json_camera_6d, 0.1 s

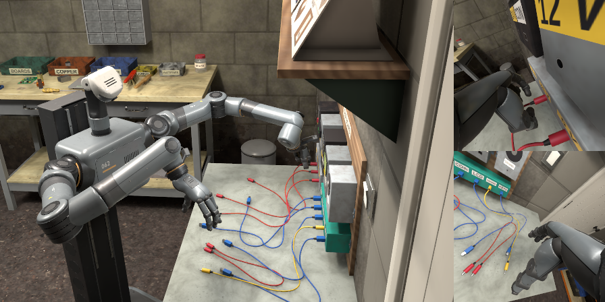R -79 191 1412, 3 89 45, 82 23 -52, 96, tips 17 -13 122, 29 106 123, 6 107 125, -18 107 121. L 328 56 1933, 36 85 39, -11 45 -89, 13, tips 17 -26 107, 26 -67 109, 6 -44 75, -13 -40 67. Base. Camera 1002, -3 -89 -45
{"right": {"position": [-0.079, 0.191, 1.412], "rotation": [0.568, -0.382, 0.729, 0.822, 0.234, -0.519], "gripper": 0.096, "thumb": [0.017, -0.013, 0.122], "index": [0.029, 0.106, 0.123], "middle": [0.006, 0.107, 0.125], "ring": [-0.018, 0.107, 0.121]}, "left": {"position": [0.328, 0.056, 1.933], "rotation": [0.928, -0.273, -0.253, -0.109, 0.451, -0.886], "gripper": 0.013, "thumb": [0.017, -0.026, 0.107], "index": [0.026, -0.067, 0.109], "middle": [0.006, -0.044, 0.075], "ring": [-0.013, -0.040, 0.067]}, "base": [0.000, 0.000, 0.000]}

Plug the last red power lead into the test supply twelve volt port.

{"right": {"position": [-0.080, 0.192, 1.412], "rotation": [0.568, -0.382, 0.729, 0.822, 0.234, -0.519], "gripper": 0.096, "thumb": [0.017, -0.013, 0.122], "index": [0.029, 0.106, 0.124], "middle": [0.006, 0.107, 0.125], "ring": [-0.018, 0.107, 0.121]}, "left": {"position": [0.309, 0.036, 1.920], "rotation": [0.929, -0.287, -0.232, -0.088, 0.440, -0.894], "gripper": 0.009, "thumb": [0.018, -0.028, 0.107], "index": [0.026, -0.065, 0.108], "middle": [0.006, -0.044, 0.074], "ring": [-0.013, -0.040, 0.066]}, "base": [0.000, 0.000, 0.000]}
